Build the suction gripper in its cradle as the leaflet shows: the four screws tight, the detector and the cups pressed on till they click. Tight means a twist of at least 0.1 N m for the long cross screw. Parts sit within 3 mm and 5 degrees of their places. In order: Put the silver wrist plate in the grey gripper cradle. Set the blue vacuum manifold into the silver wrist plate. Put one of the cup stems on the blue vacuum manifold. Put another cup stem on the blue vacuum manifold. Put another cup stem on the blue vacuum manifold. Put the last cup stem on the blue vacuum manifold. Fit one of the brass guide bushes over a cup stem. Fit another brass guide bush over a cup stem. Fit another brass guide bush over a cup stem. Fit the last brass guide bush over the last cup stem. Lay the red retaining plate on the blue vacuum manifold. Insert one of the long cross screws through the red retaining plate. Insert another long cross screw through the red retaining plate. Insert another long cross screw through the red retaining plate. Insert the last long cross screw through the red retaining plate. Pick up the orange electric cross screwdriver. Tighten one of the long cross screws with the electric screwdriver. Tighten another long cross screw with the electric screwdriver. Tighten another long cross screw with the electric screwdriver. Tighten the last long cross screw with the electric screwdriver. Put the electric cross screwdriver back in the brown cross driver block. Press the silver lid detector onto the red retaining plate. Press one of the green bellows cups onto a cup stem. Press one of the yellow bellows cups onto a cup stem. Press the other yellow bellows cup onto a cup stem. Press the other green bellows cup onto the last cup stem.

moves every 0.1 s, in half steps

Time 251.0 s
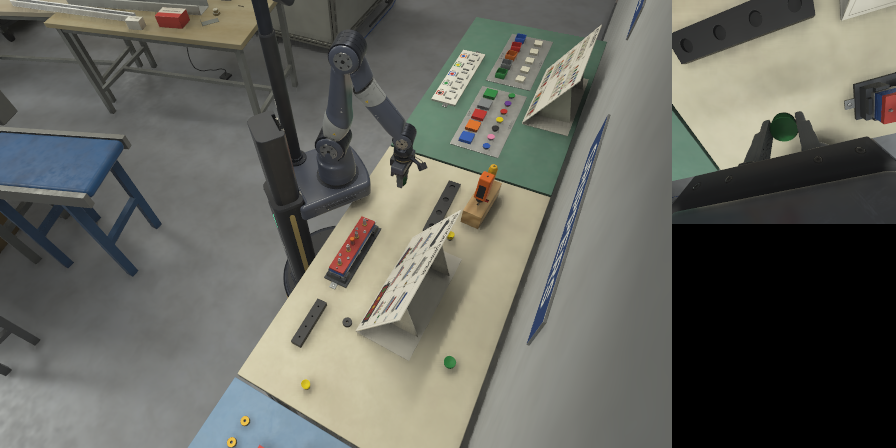C553 R533807519501600501449502414034e493678534

R425474428
R425478426
R421480424
R421484424
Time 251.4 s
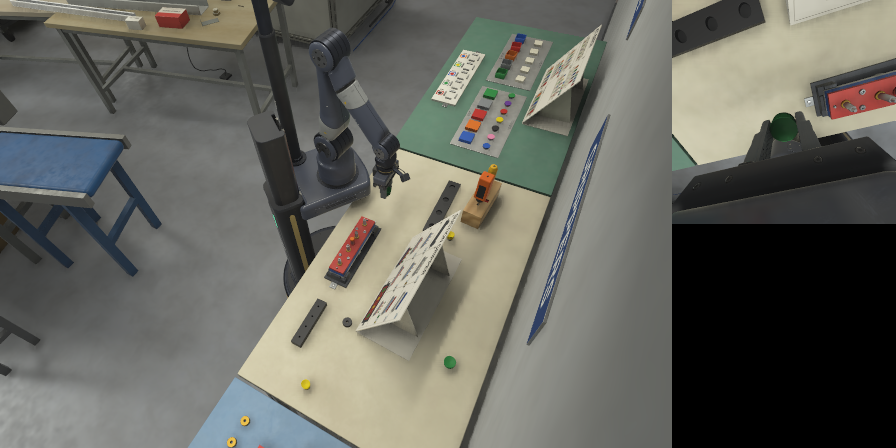C553 R516802503501600501449502414034e480676535

R423488424
R427494426
R430502433
R444512446
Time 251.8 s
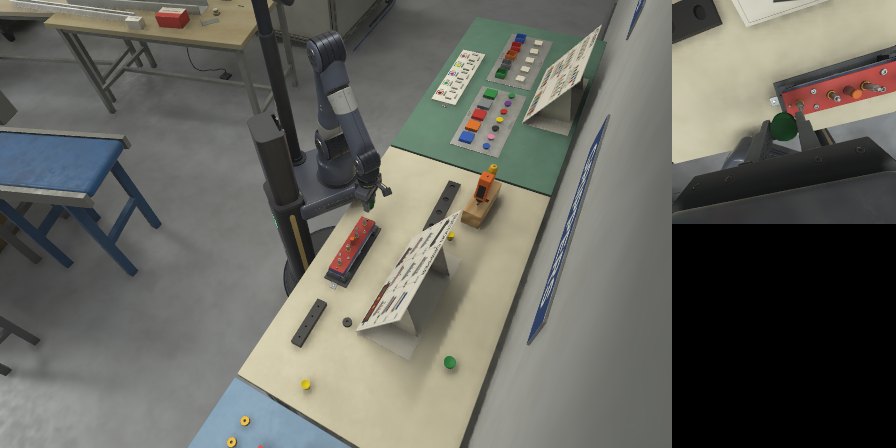C553 R501802488501600501449501414034e478676534

R461520460
R479526476
R493526491
R500518500
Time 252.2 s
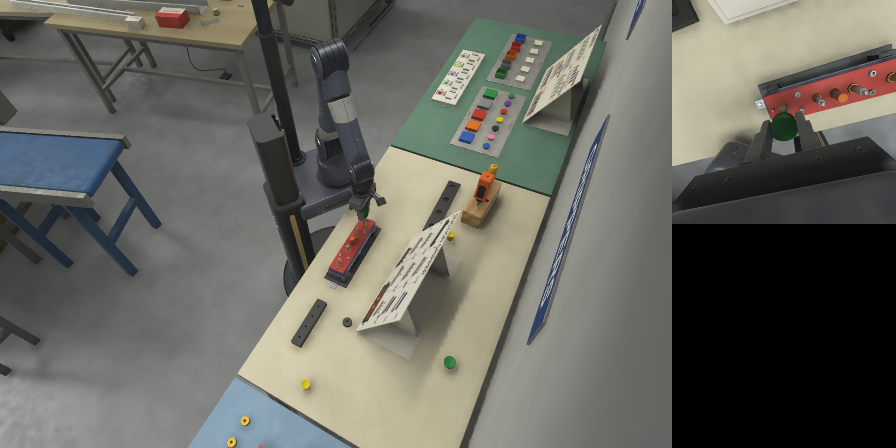C553 R497807484500600500449500414034e480677526

R502510500
R502504500
hold
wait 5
R502500502
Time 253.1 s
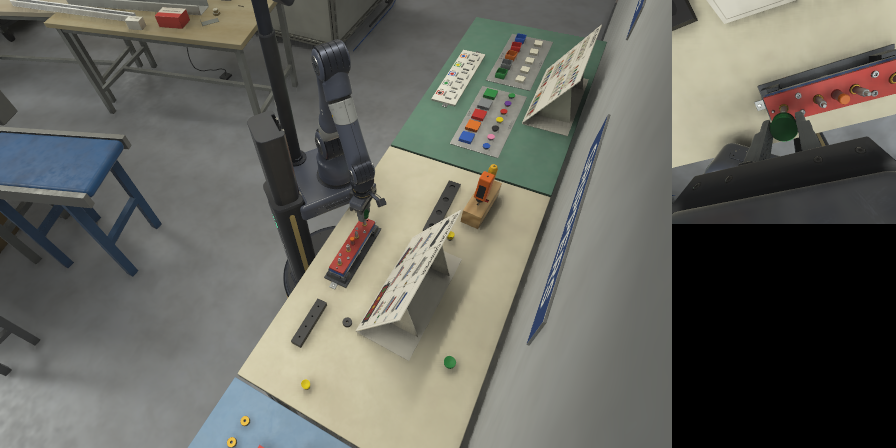C553 R497808484500600500449500414034e481677524

hold
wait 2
R500500500
R500502498
R500506498
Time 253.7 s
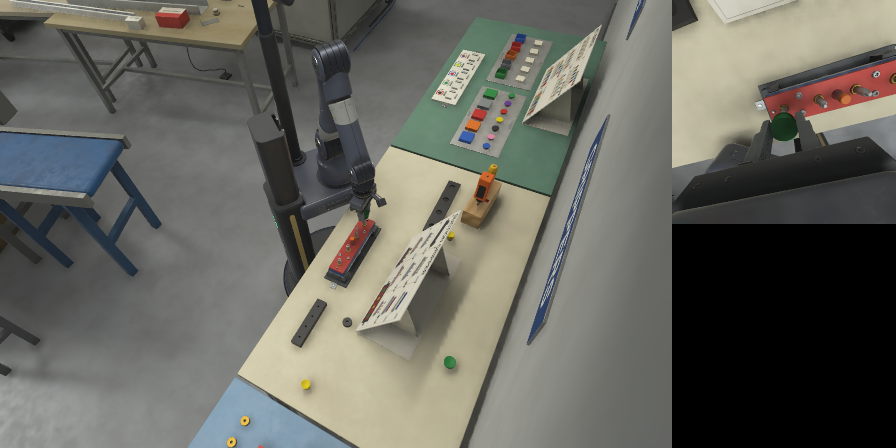C553 R497808484500600500449500414034e481677524

R500508500
R500508502
R500508502
R500510500
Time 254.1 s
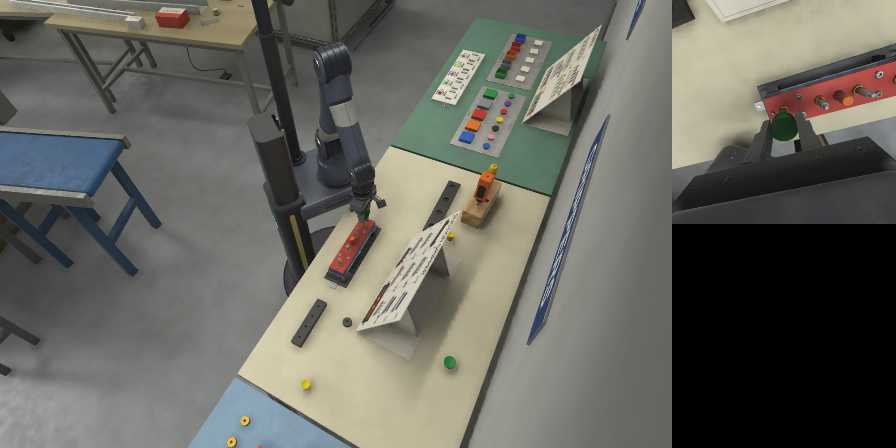C553 R497809484500600500449500414034e482678522

R502510500
R502508500
hold
hold
R500500500
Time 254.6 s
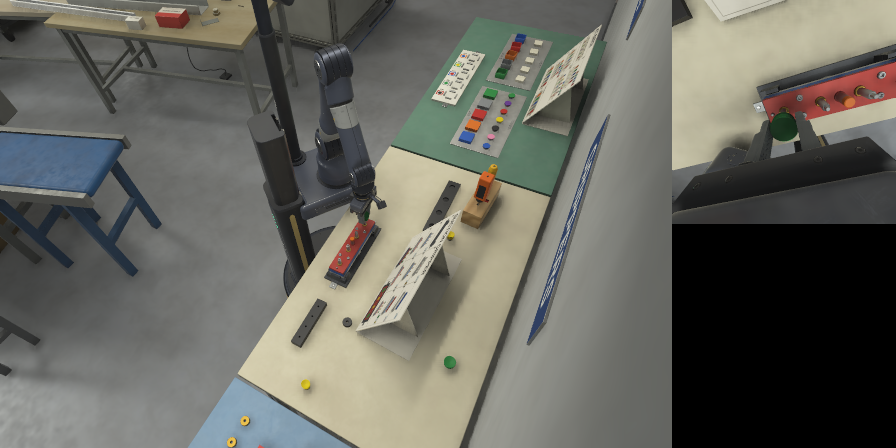C553 R497811484500600500449500414034e482678521

R500498500
hold
hold
hold
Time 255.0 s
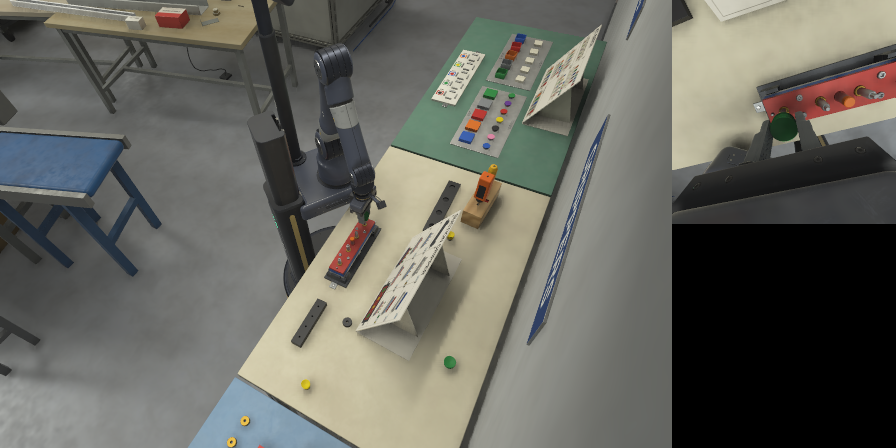C553 R497811484500600500449500414034e482678521

R500496500
hold
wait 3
R500500500
hold
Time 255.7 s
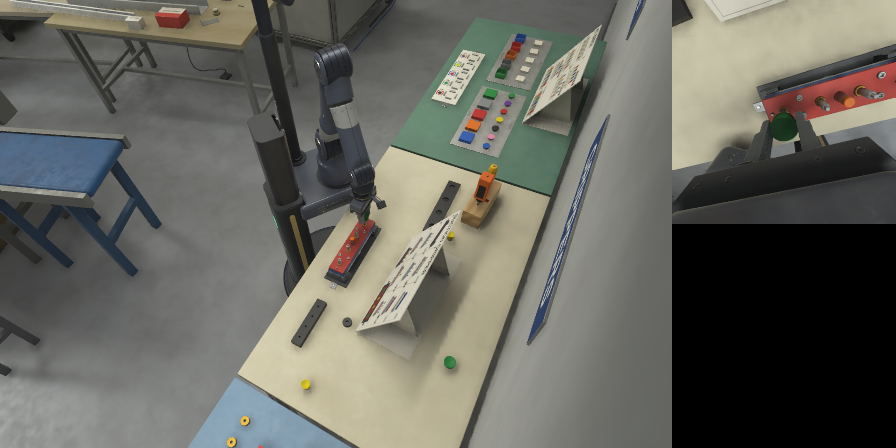C553 R497811484500600500449500414034e482678521

hold
hold
R500500502500500500514
R500500502500500500509
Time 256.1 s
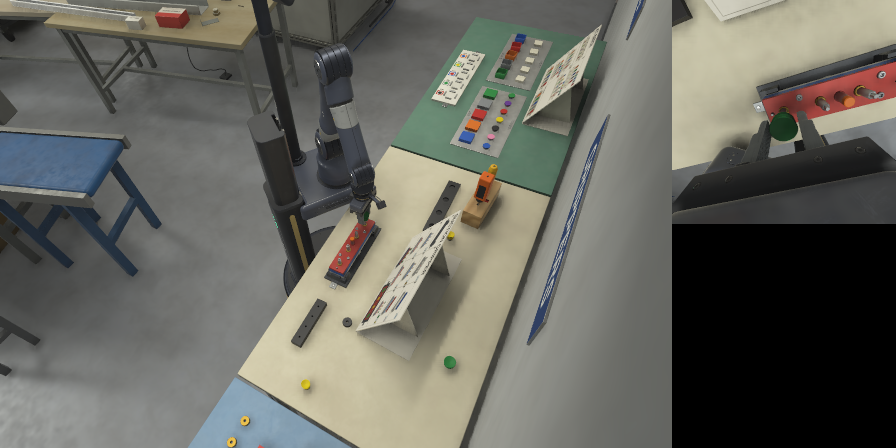C553 R497811484500600500449500414043e482678521

hold
hold
R502496500
R502486500
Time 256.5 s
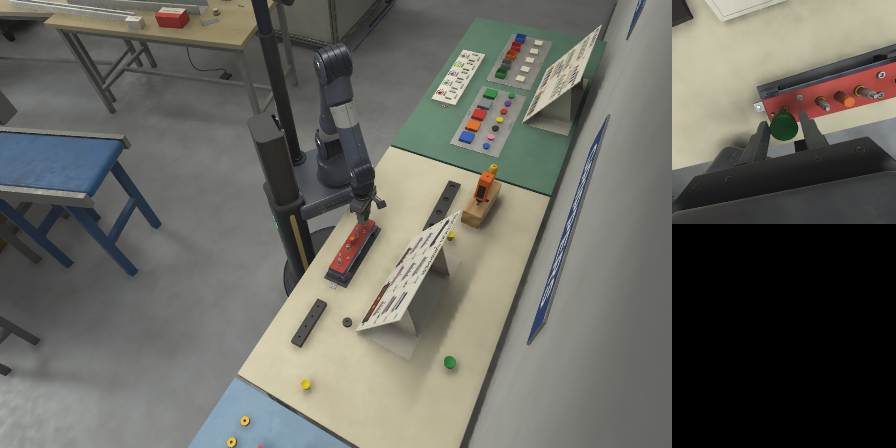C553 R497810484500600500449500414043e482678521

R500478500
R500474500
R508470503
R525470509
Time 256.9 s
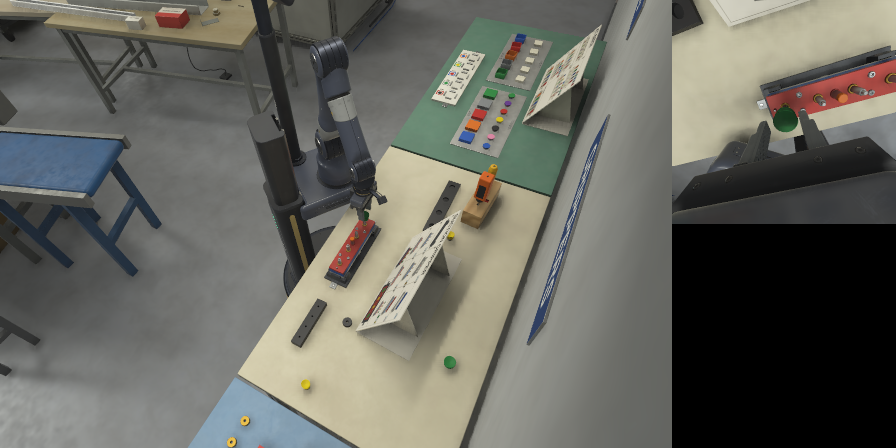C553 R499804485500600500449500414043e480677528

R548470515500500500510
R576478515
R596488515
R606496512
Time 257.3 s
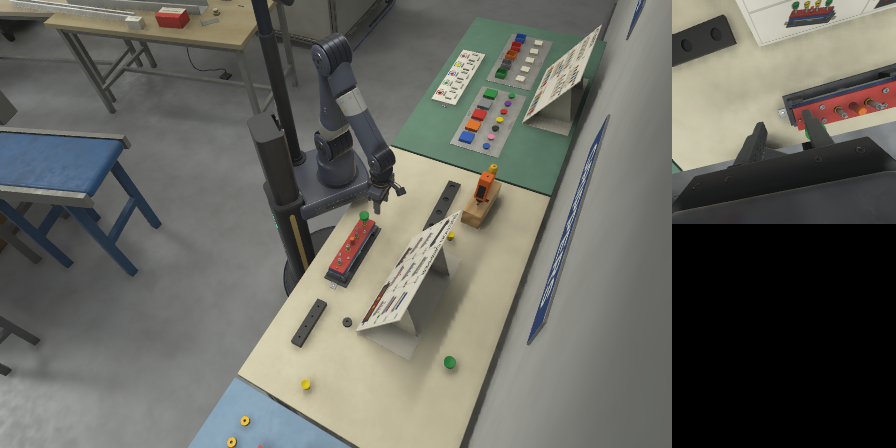C553 R515800488500600500449500414053e481676531

R606502508
R607508502
R604512498500502498500
R604516494
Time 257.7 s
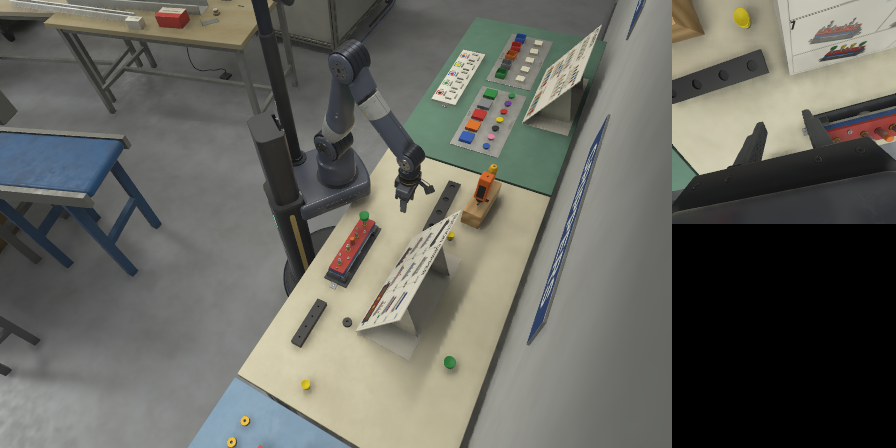C553 R538801488500600500449500414053e493679524

R603518488
R601524482
R598530477
R593534469
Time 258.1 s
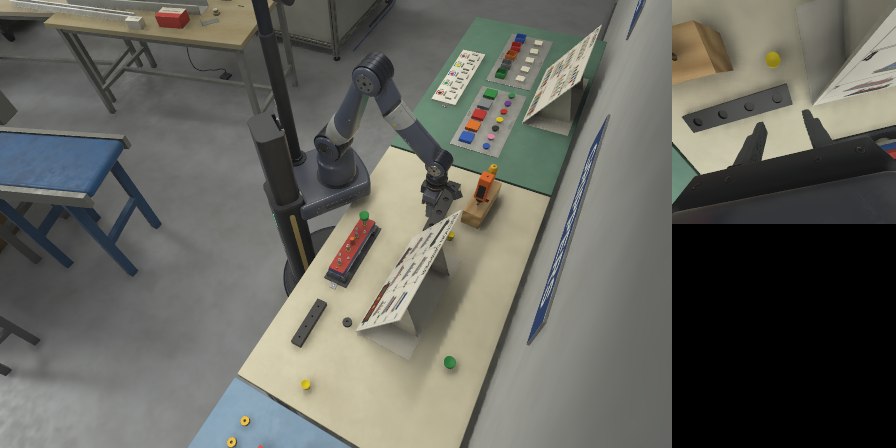C553 R560807484500600500449500414053e509686517

R584540462
R568546458
R550548458
R530546464
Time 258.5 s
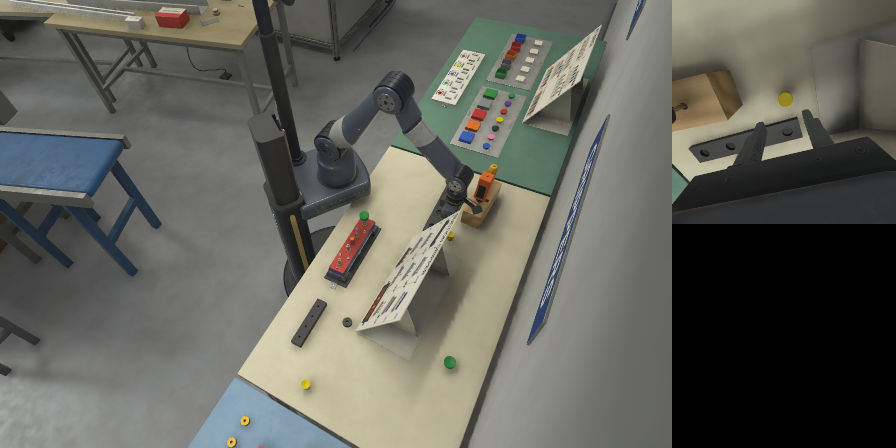C553 R573816476500600500449500414053e523696509

R513540476
R505532487
R500522496
R500512500
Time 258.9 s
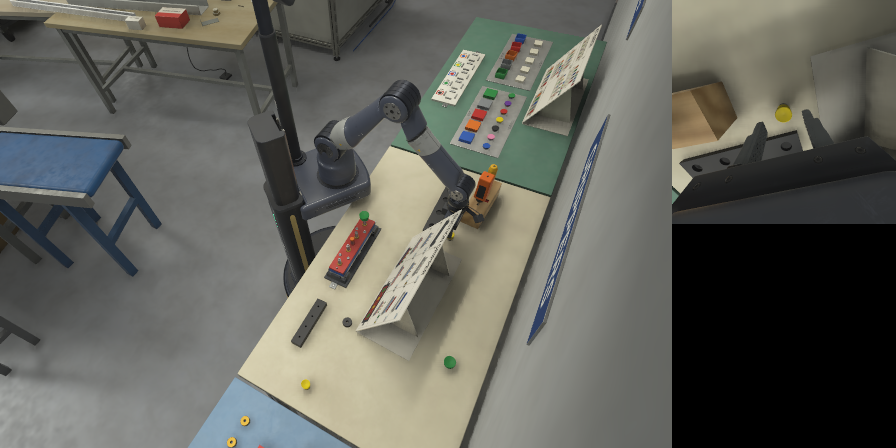C553 R574823473500600500448500414053e527702505

R498506500
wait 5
R498498502
hold
hold
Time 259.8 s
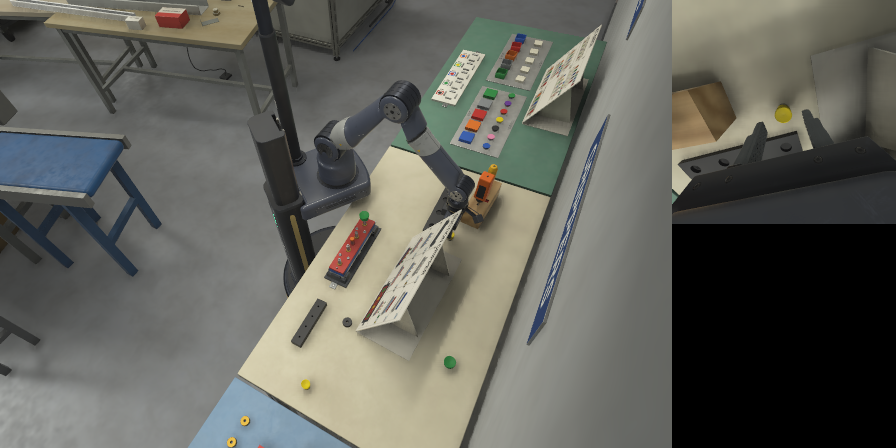C553 R574823473501600500449500414053e528702505

R498514502
R498528502500500500488
R500540502
R500542500
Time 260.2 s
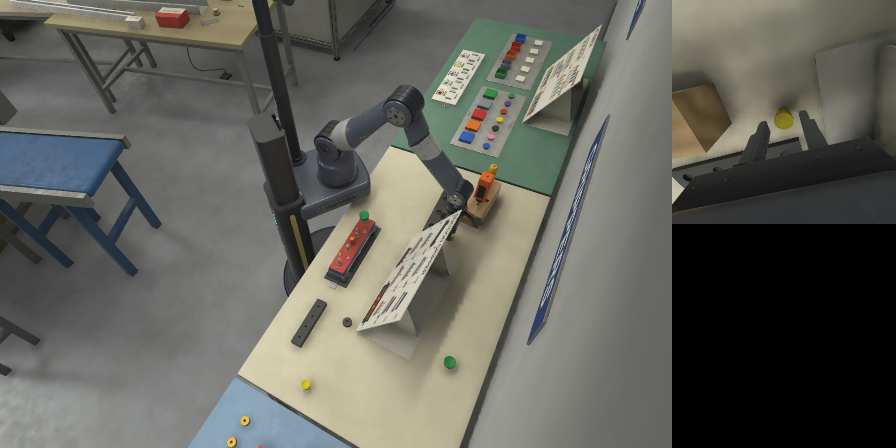C553 R574830474500600500449500414041e530705503

R500532500
R498518500
hold
hold
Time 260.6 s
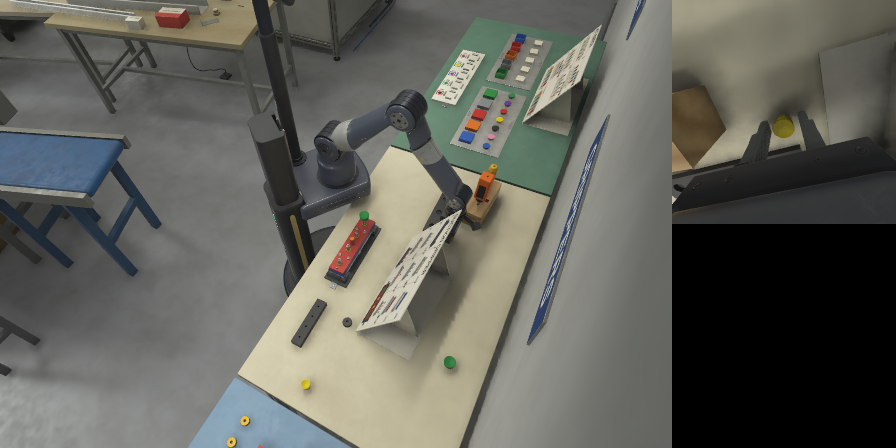C553 R574834474500600500449500414041e532708502

hold
R500500500500500500460
hold
hold
hold
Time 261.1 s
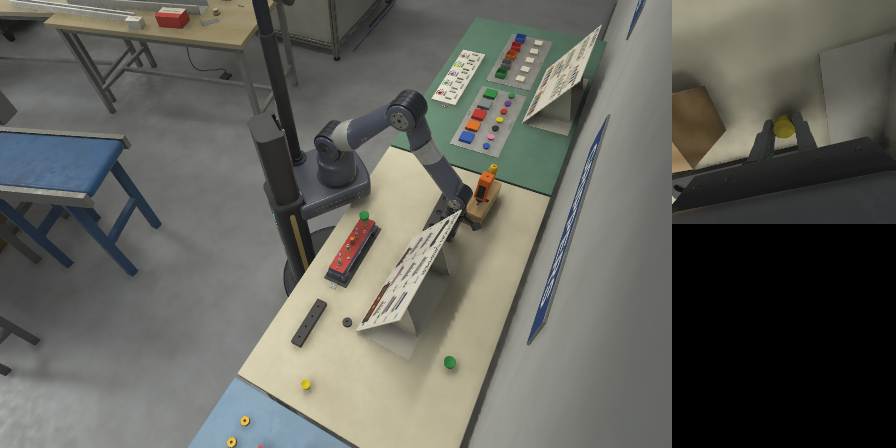C553 R574834473500600500449500414027e532708502

hold
hold
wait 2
R498484502
R499468506
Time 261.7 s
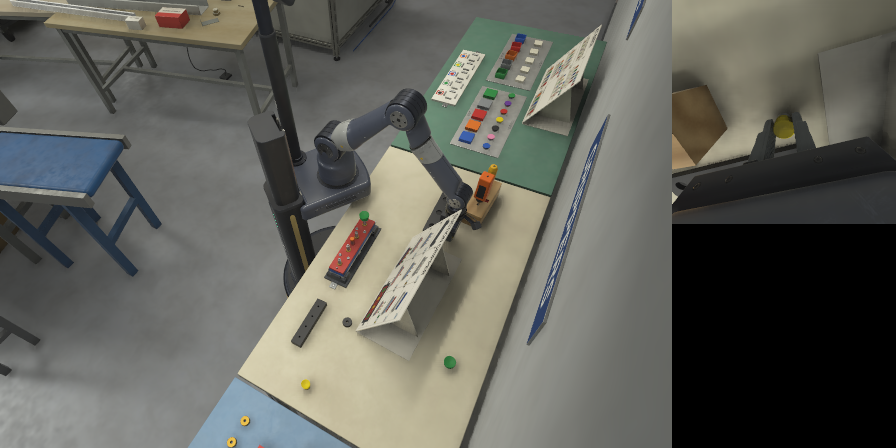C553 R574832474501600500449500414026e532707502

R494444519
R484430536
R461428547
R439436551
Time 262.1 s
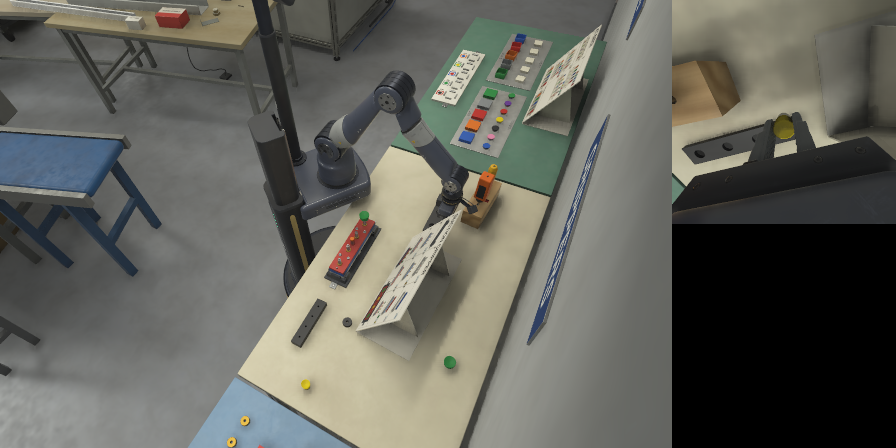C553 R569818481501600500449500414026e524697509

R420446543
R411454532
R403462517
R400466503
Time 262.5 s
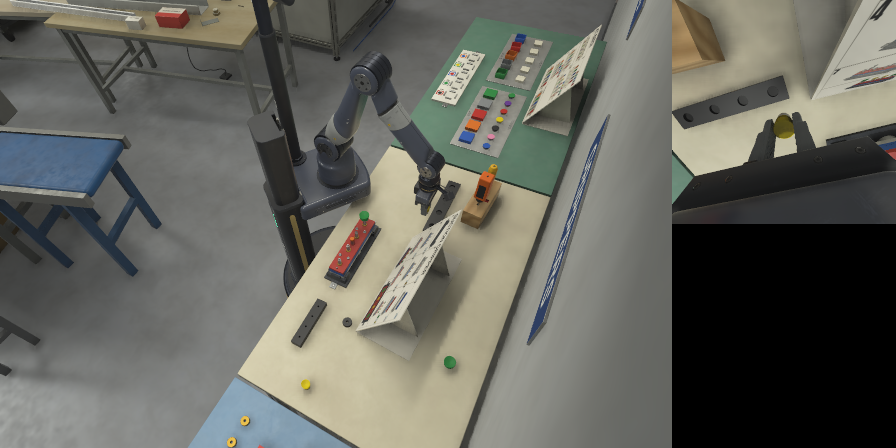C553 R549808487501600500449500414026e508685517

R400470489
R399472477
R401476463500498502500
R406480454
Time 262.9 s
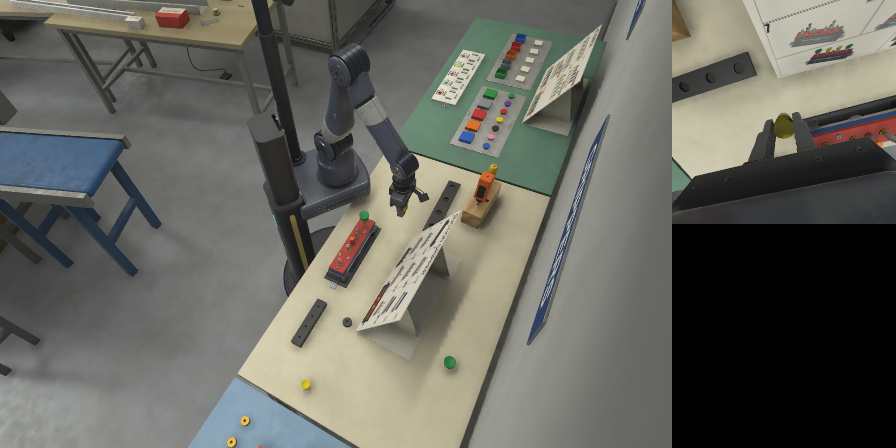C553 R528803481501600500449501414026e493680521

R408486448
R407488446
R406492448
R404496457
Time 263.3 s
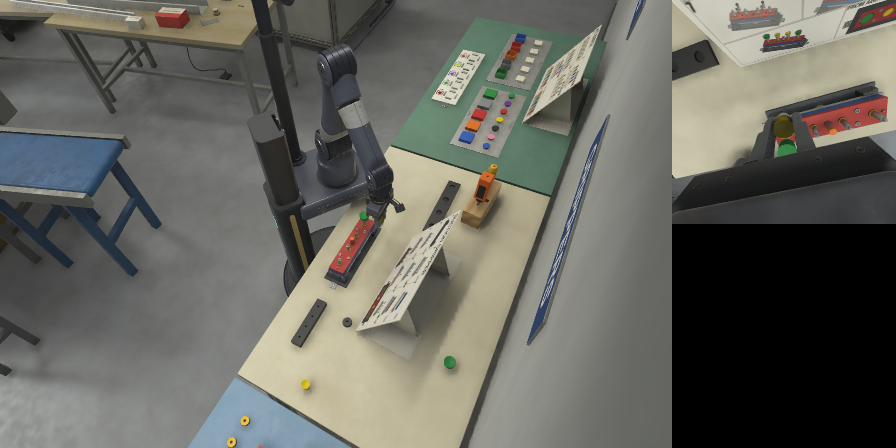C553 R508800471501600500449501414026e485678520

R407502474
R413508492
R430516506
R451520514
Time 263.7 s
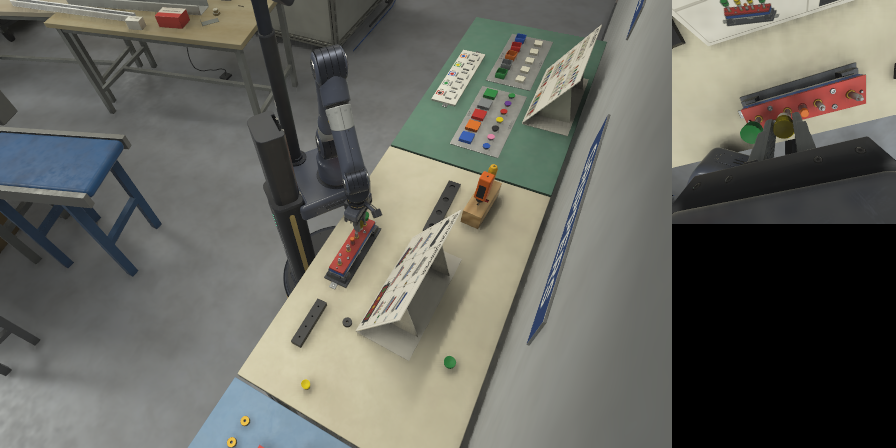C553 R493802469501600500449500414026e480678520

R473522511
R491522505
R498518500
R500510500
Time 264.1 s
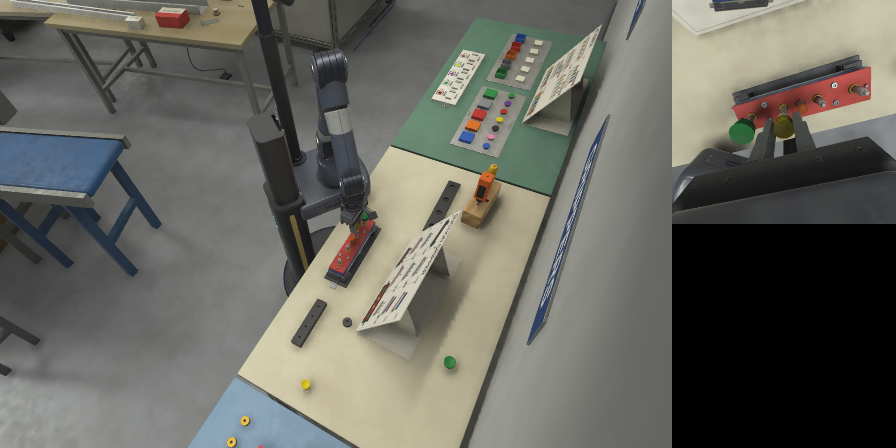C553 R489807471500600500449500414026e479679517

hold
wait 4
R502500498
hold
R502500500
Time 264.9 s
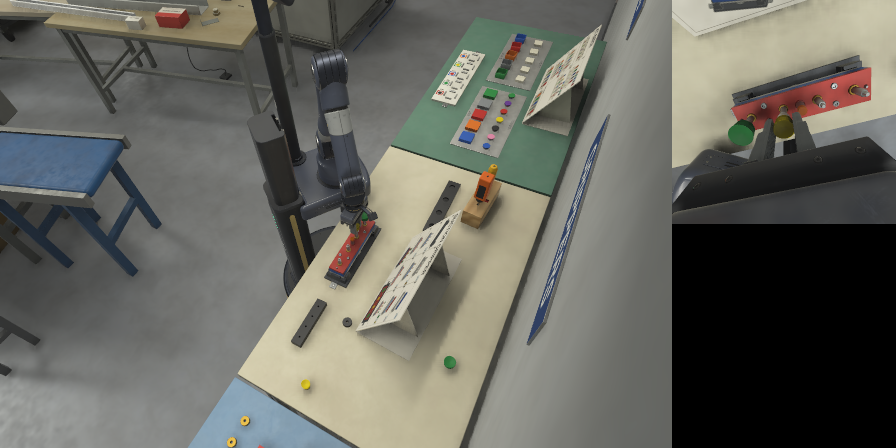C553 R489807470500600500449500414026e480679516

hold
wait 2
R500502502
R500504504
R500508502
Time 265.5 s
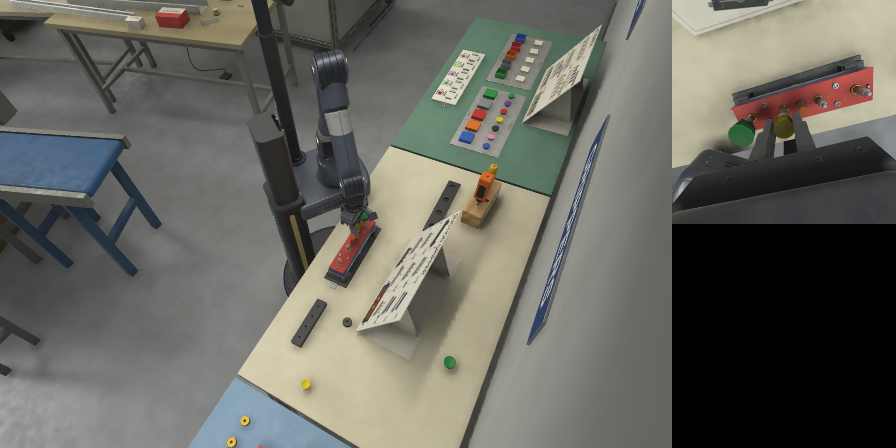C553 R489808471500600500449500414026e480679516

R502510502
R502510500
R500510500
R500510500
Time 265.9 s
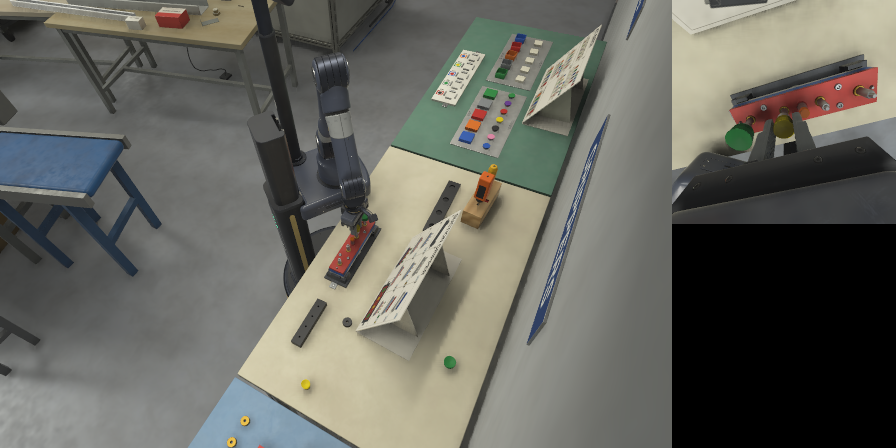C553 R489810471500600500449500414026e480680514

R500508502
R502506502
hold
hold
R500502502
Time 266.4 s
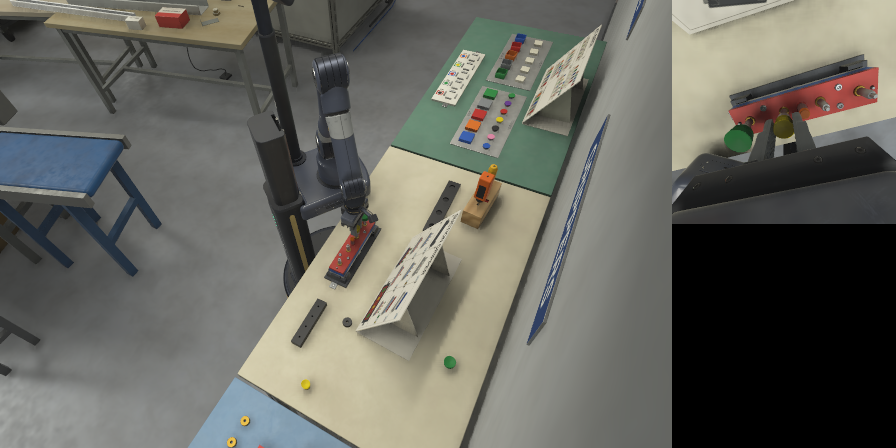C553 R490811471500600500449500414026e480680513

R500498502
hold
hold
hold
R502498500502500500515
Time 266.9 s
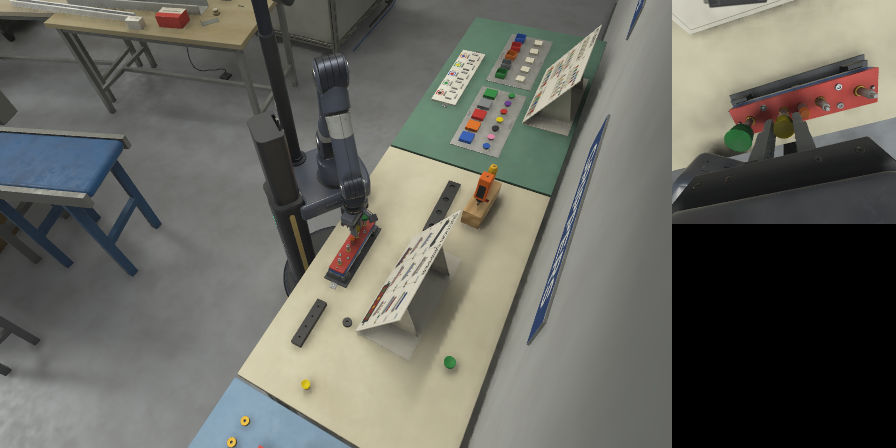C553 R489810471500600500449500414026e480680513

R502498500502500500509
R500500500500500500500
R500500502
R500496502
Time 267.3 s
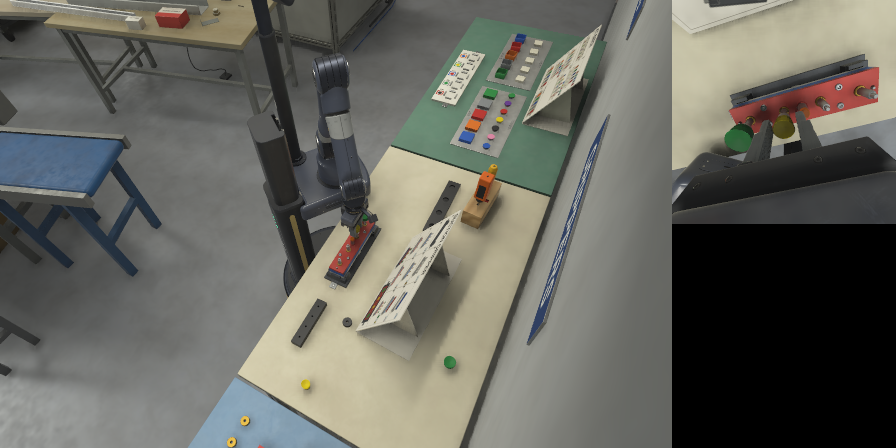C553 R489810471500600500449500414035e480680513

R500486500
R500478500
R502472500
R508468499500498500500
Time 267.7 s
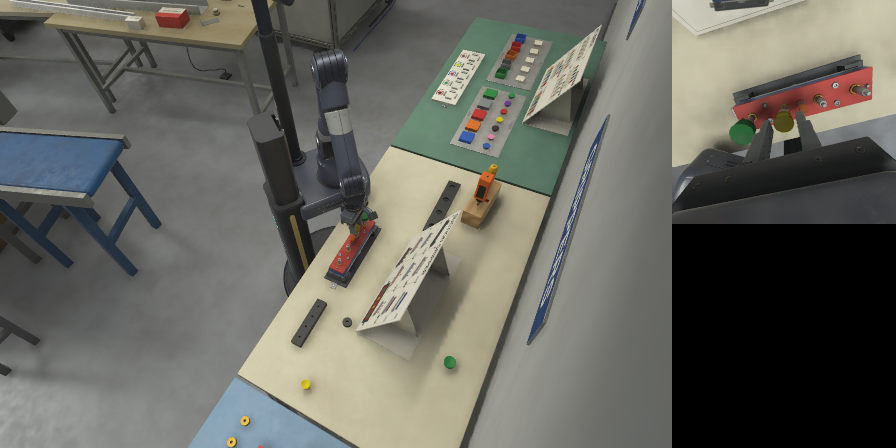C553 R490806471500600500449500414035e479679518

R518462498500494500500
R538460494500488500500
R565462487500482500500
R577472483500480500500
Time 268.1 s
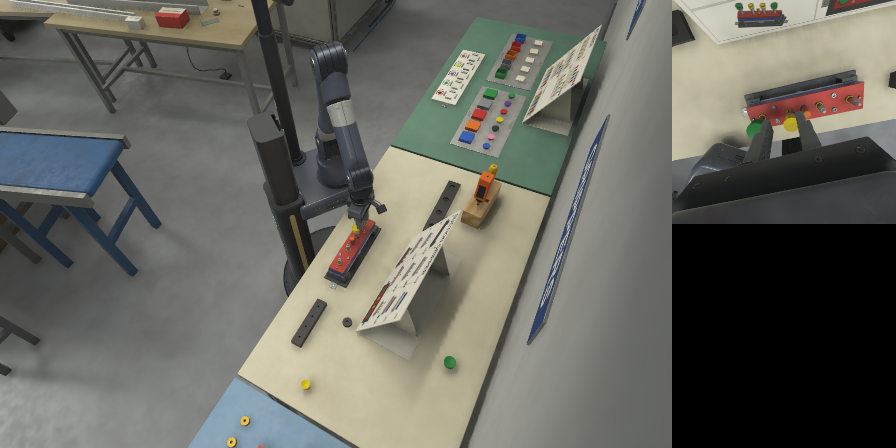C553 R498798469500600500457500410035e480677523

R573482484500482500500
R561490487500486500500
R547494491502490498500
R534498494502494498500
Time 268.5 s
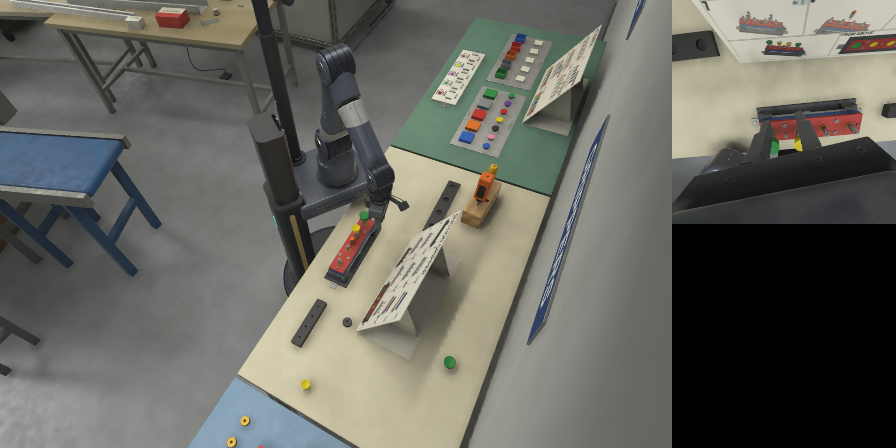C553 R511795466500600500467500406035e484678521

R520498496500496498500
R510500499
hold
hold
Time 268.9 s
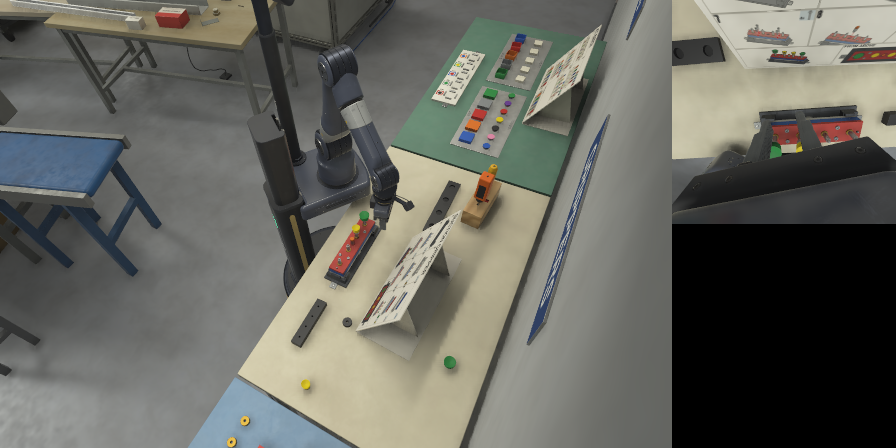C553 R514795466501600500469500405035e485679520

hold
B497499497
B489495488
B478490475
B466485463
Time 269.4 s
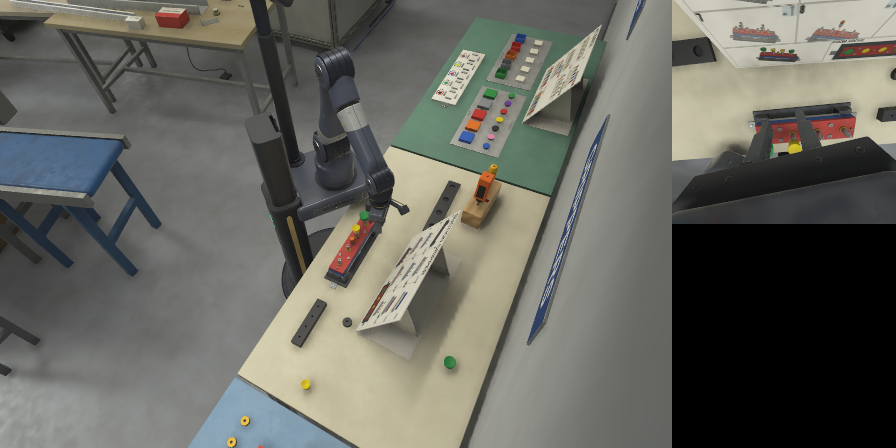C553 R508795461500600500465500406035e481679515

B456482453
B449479444
B444477438
B441476435
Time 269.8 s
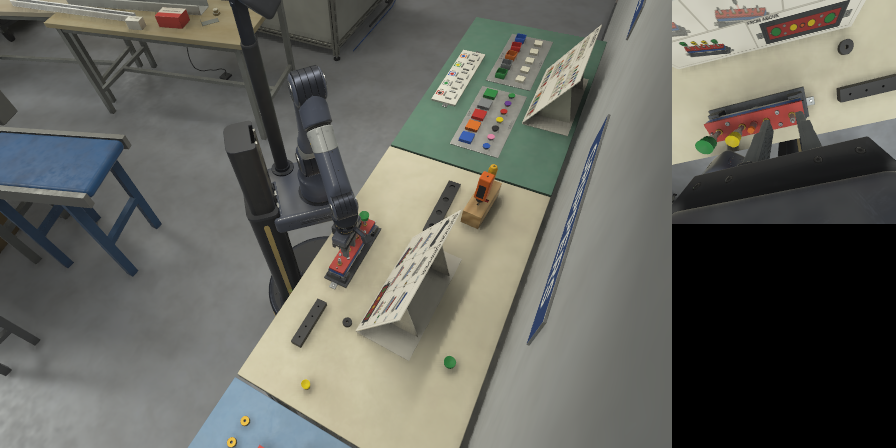C553 R483795441501600500452500412035e461679496

B441477436
B445478440
B451480446
B459483455
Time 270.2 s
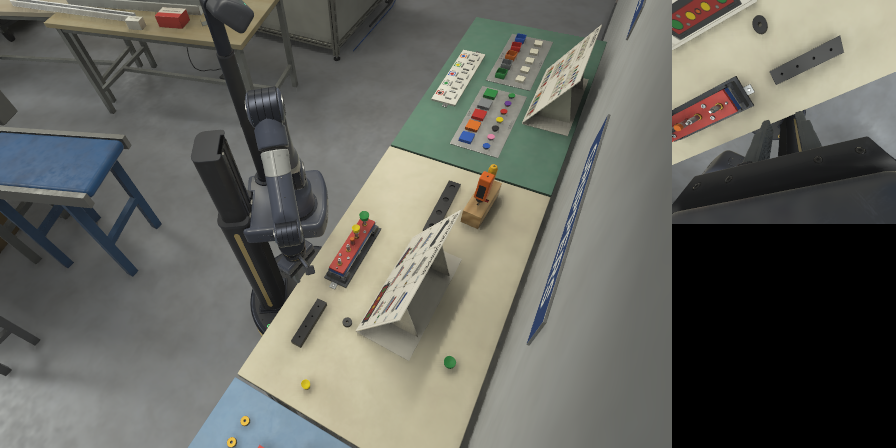C553 R442795419501600500436501424035e435679480

B468487465
B480491478
B492495489
B501490490
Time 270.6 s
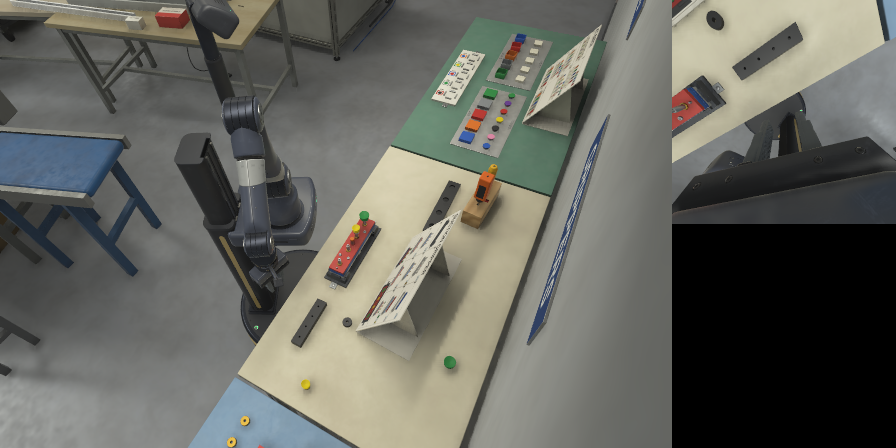C553 R426795413501600500430501429035e424679474

B506477480
B508462467
B509452458
B509450456
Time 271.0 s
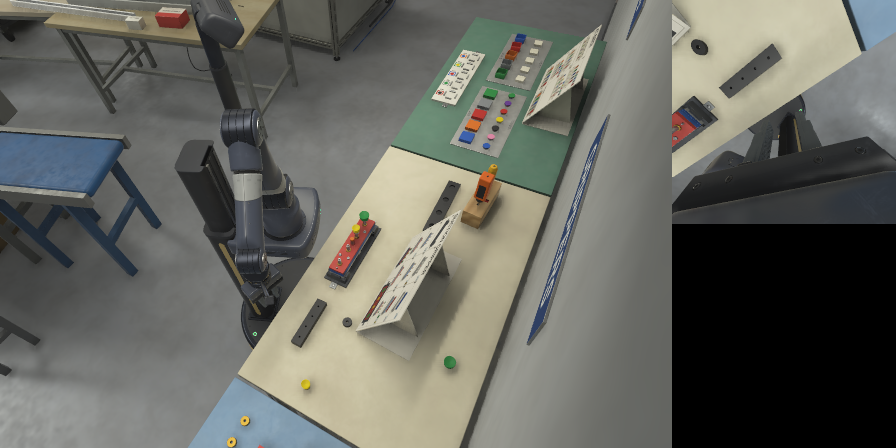C553 R420795397501600500424500435035e424679458

B509455459
B507466469
B504481482
R500498504
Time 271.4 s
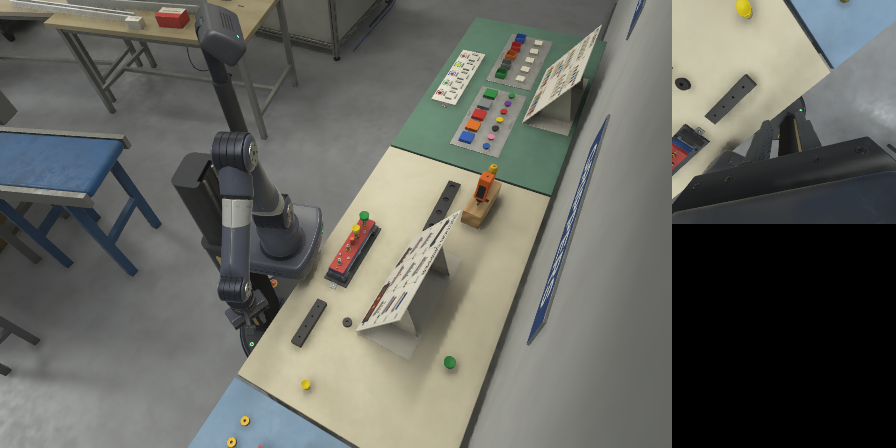C553 R413795380501600500418501442035e422679442

hold
hold
hold
hold
